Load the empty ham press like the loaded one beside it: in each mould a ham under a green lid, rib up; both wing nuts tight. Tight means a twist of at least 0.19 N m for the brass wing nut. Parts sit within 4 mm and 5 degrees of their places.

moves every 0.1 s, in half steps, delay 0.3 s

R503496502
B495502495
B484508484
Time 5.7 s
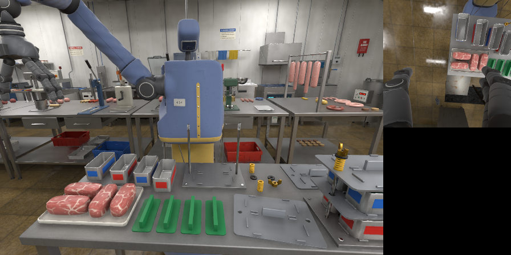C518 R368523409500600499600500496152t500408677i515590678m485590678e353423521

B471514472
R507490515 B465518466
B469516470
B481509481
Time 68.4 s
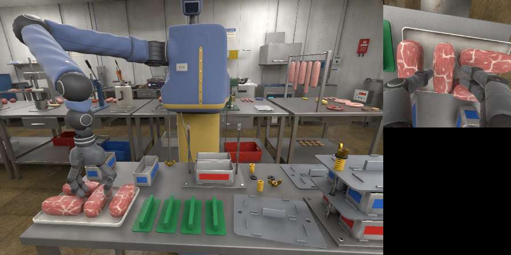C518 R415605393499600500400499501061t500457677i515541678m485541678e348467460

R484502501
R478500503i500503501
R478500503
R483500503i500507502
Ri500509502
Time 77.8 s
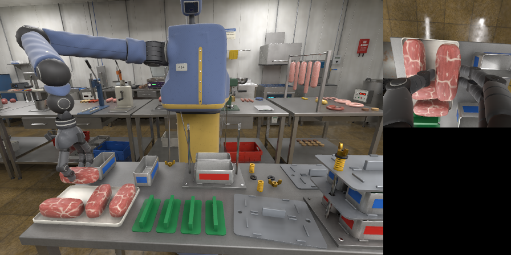C518 R393592409500600501507499600050t500464676i515536678m485536678e328471485

R583452492e538460456
R599476491500500500500e550466442
R604494490e562460434
R607500487e563474432
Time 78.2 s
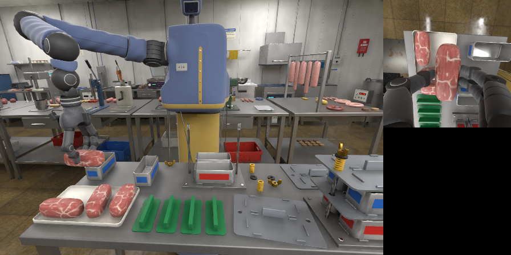C518 R406574407500600501507499600050t500464676i515536678m485536678e334456479

R610504486e564494430
R610508486e564506430
R610508486e564508433
R608510485498498499500e569512434
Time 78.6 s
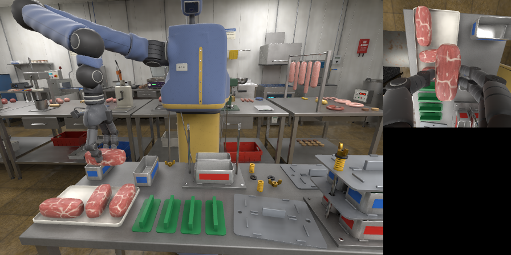C518 R426575405500600501508499600050t500464676i515536678m485536678e345450468

R610512486e572514436
R608512488e575514439
R608512495498500499500e573514445
R609512501e576516447
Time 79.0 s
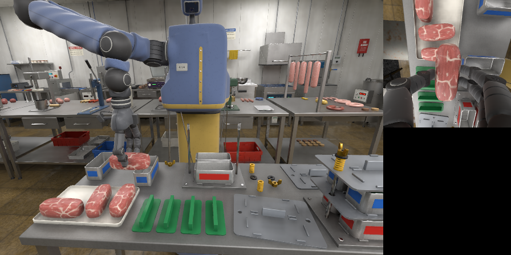C518 R449578401500600501507499600050t500464676i515536678m485536678e360451453

R608510508e580518449
R609508518498500499500e576518454
R607506527e574514460
R604506537
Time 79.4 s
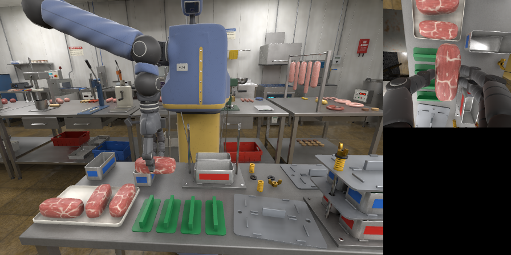C518 R471581400500600500507500600050t500464676i515536678m485536678e378453440

R602502548498500499500
R596500556
R589502561
R588502565e575508476
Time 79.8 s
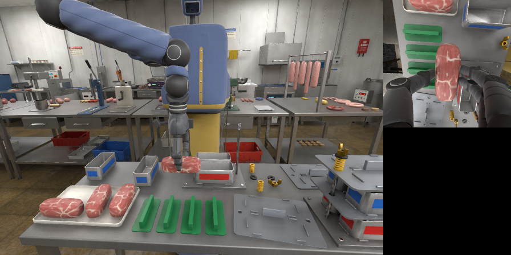C518 R496583408500600499507501600050t500464676i515536678m485536678e399456429

R585506563
R577512557499500502500
R560520544
R539520529
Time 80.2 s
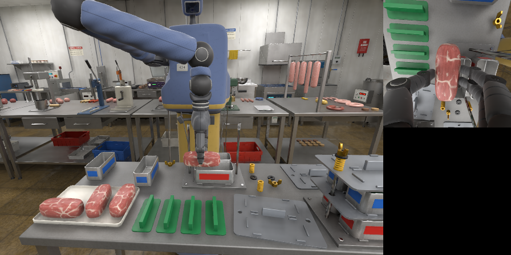C518 R512585419500600499507501600050t500464676i515536678m485536678e411457425

R518512513
hold
hold
hold
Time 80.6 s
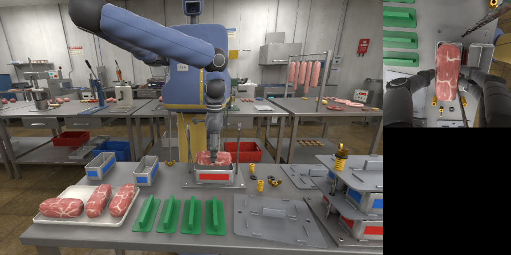C518 R523589427499600499507501600050t500464676i515536678m485536678e425462421

R502506501501498498500t500519495i500484496m500484496
R501516498t500517496i500486497m500486497
R501520498t500515496i500487497m500487497
R502518501t500514497i500489498m500488498
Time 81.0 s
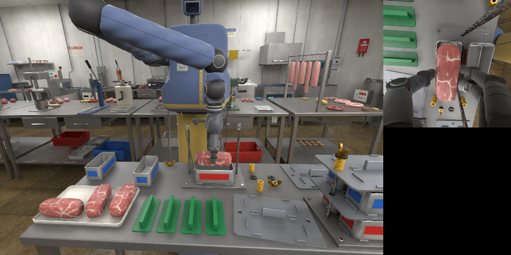C518 R523590427500600499507501600050t500464676i515536678m485536678e425462421

R502518501t500513497m500489498
R502516501t500512497i500490498
R503508502m500490498
Rt500512498i500491498
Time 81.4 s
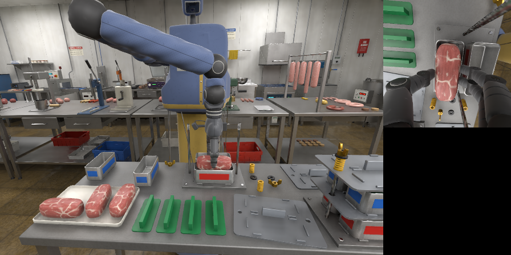C518 R523595427500600499506501600050t500463676i515536678m485536678e425466420

Rt500511498
hold
Rt500500499i500507501m500507501
Rt500501500i500509501m500509501
Ri500509501m500509501
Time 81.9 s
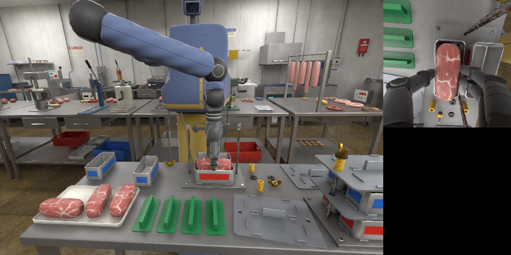C518 R523597427501600499506501600051t500463677i515536678m485536678e425468420

R500500503t500500501i500509501m500509501
Rt500499500i500509500m500509500
Ri500508500m500508500
Ri500507500m500507500
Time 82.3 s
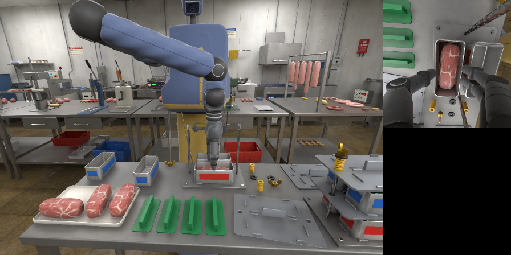C518 R523596427501600499506501600058t500463677i515544679m485544679e425467420

Ri500507499m500507499
Ri500506499m500506499
Ri500505499m500505499
hold
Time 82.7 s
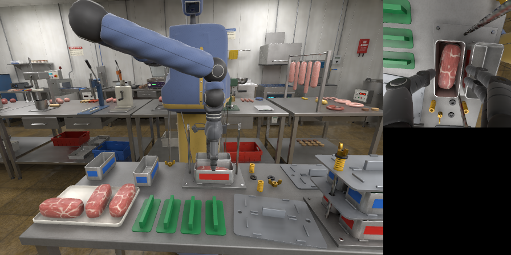C518 R523597427501600499506501600068t500462677i515553679m485553679e425468420

hold
R503480500500488500500t500491500i500496500m500496500
R501464498500476500500i500488500m500488500e498466506
R502462494500468500500e500458507
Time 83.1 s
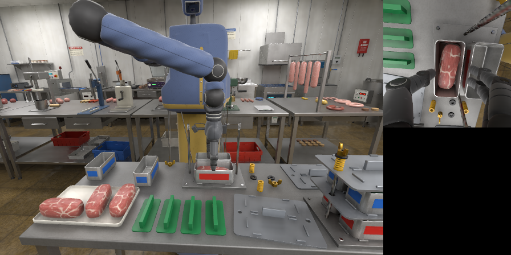C518 R523597427501600499506501600075t500462677i515560678m485560678e425468420

R502472491500464500500t500498500i500501500m500501500e498470506
R502484484502462501500t500503500i500501500m500501500
R501496478502462501500t500499500i500496500m500496500
R504506478500462500500i500495500m500495500
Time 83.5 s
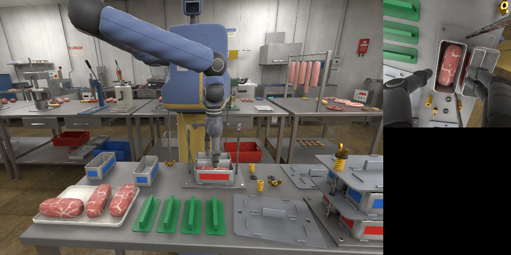C518 R523591426501600499488501599073t500454677i515550678m485550678e425460421

R503508480500462500500i500495500m500495500
R501506481500462500500t500501500i500499500m500499500
R500500483500462500500t500506499i500497499m500497499
R503490490500462500500t500499500i500498500m500498500
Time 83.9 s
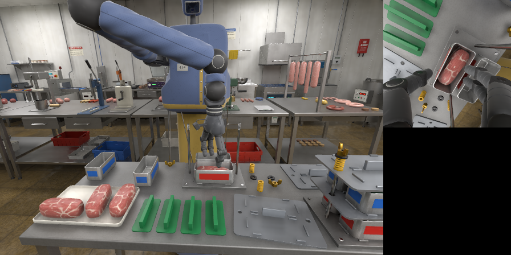C518 R523590422500600500464500593072t500454677i515549678m485549678e425459421

R504482498500462500500
R502480507500462500500e504474505
R502482514500464500500e508472506
R502490521500464500500e509480504
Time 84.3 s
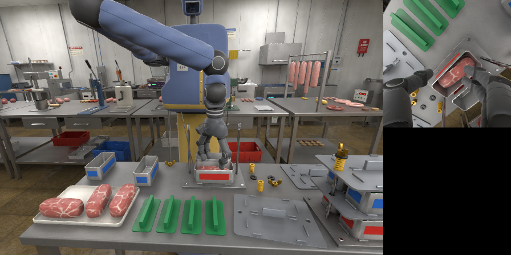C518 R523590418500600500436500577068t500456676i515546678m485546678e426456422

R502500524500462500500e506490502
R504506525500462500500e510498500
R504510525500462500500
R502514524502462501500
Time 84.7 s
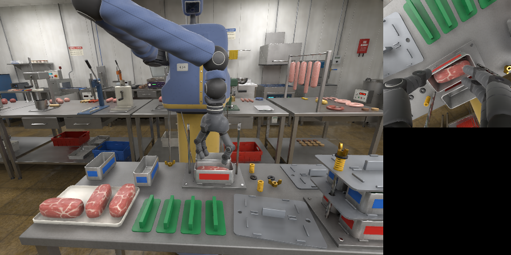C518 R523588421500600500418500557070t500453676i515546678m485546678e428450423

R501520523502464501500
R501526518500468500500
R502528514500474500500
R502518507500486500500
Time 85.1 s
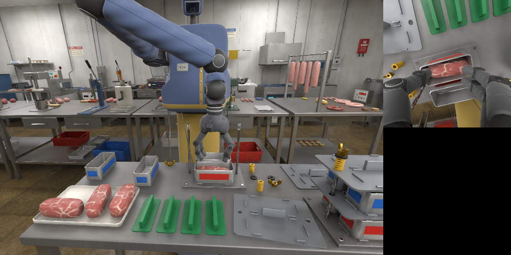C518 R523590425500600500406500535070t500453676i515546678m485546678e430450423

hold
hold
hold
R503500502
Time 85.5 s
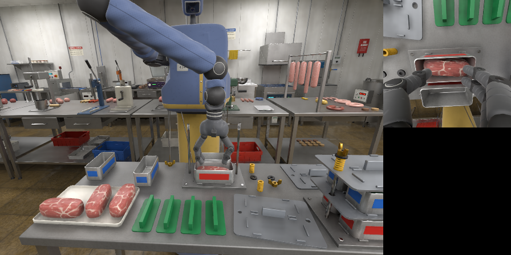C518 R523596428499600500401499517070t500453676i515546678m485546678e432453422

R503506502499500502500
R503510502
R503510502
R502510501500502500500
R500510503
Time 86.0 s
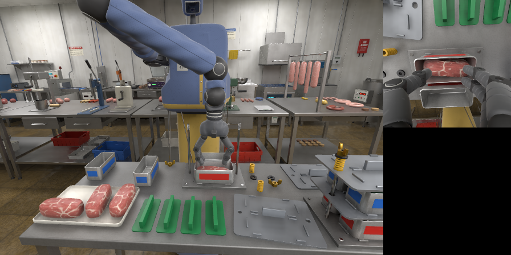C518 R523597428499600500401499517070t500453676i515546678m485546678e433454421

R502510504499502502500
R503510502
R503510502
R503508502
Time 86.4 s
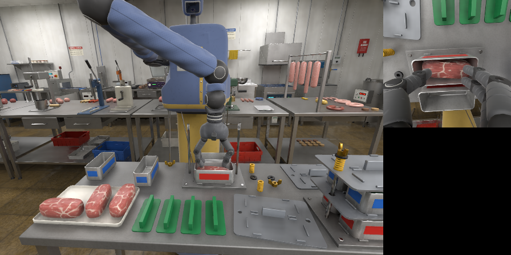C518 R523599428499600500402499518070t500453676i515546678m485546678e433455421

R502508501
R502510501
R502498501
hold
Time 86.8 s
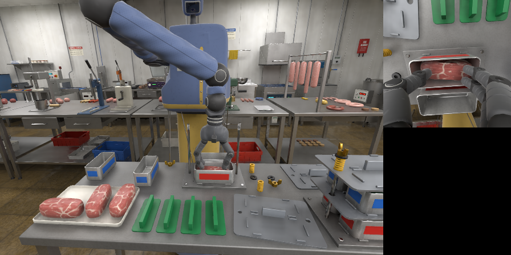C518 R523601428498600500402498518070t500453676i515546678m485546678e434457420

hold
hold
hold
hold
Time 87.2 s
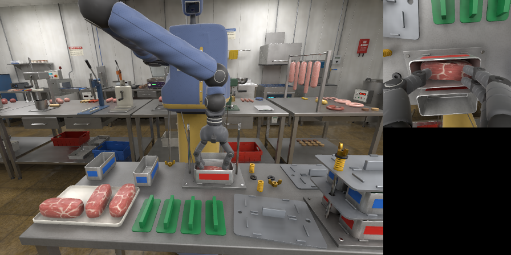C518 R523602428499600500402499518070t500453676i515546678m485546678e434457420

hold
R502502501501500498500
R502506501
R502508501
R503508502502498501500
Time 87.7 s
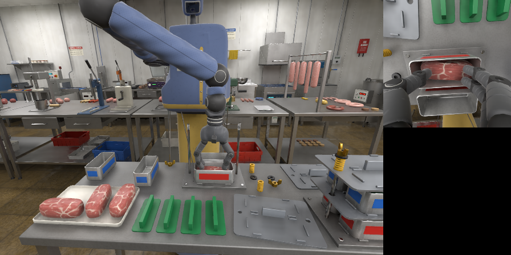C518 R523601428499600500402499518070t500453676i515546678m485546678e433458420

R503508502502494501500t500499501
R503506500502488501500
R503508500502482501500
R506508499499480502500
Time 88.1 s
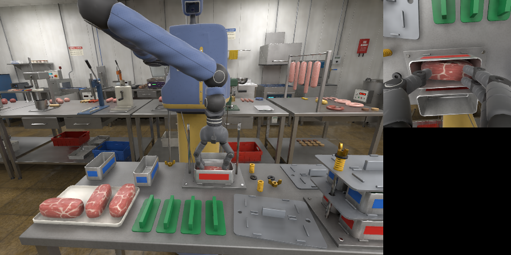C518 R523602428499600500401499517069t500453676i515546678m485546678e433458420

R504508501499482502500
R504506501502484501500
R503506502t500497501
hold
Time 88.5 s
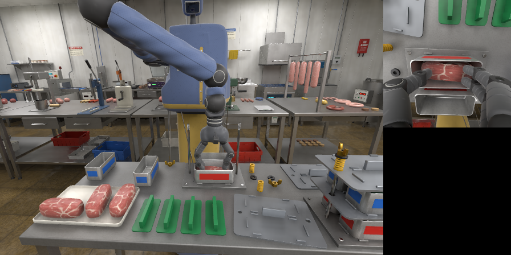C518 R524602427500600500400500505069t500454677i515546678m485546678e434457421

R502506504500498503500
hold
Rt500497500
R502498501500500500500
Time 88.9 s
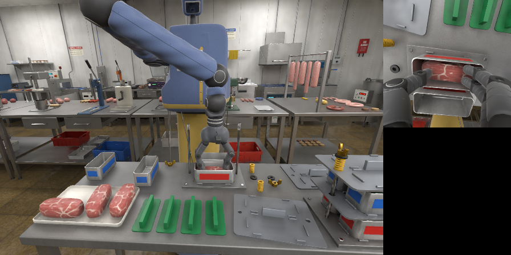C518 R524602427500600500400500500069t500454677i515546678m485546678e434457421

R502492501t500496500
R500484503500500503500t500499500
R502478504t500501500
R503474502t500502500
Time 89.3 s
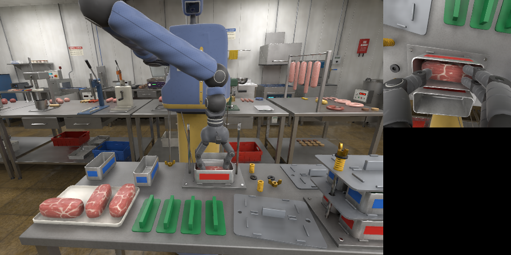C518 R524601427500600500400500500070t500452677i515545678m485546678e434457421

R503480502
hold
hold
hold
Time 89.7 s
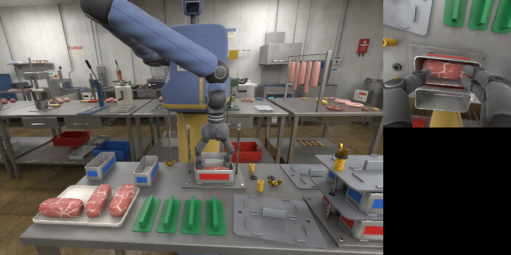C518 R524598427499600500400499500071t500452677i515546678m485546678e434454421

hold
R487480498500504500500t500504500i500496500m500496500
R467462491500510500500i500497500m500497500
R437460481499518502500i500497500m500497500
